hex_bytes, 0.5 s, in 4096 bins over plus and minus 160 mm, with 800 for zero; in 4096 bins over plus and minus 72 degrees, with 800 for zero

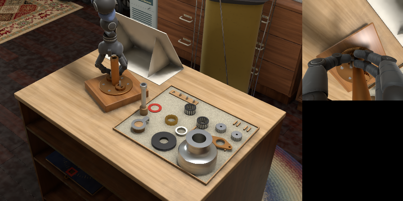R -178 1101 1594, 0 100 1, 100 0 -3, 5, tips 0 -15 159, 15 12 159, -15 13 160. Base. Camera 1175, 0 62 78, 100 0 0

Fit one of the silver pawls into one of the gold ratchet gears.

8037FE81E800800800FBE80080080080080080080080E809800800800
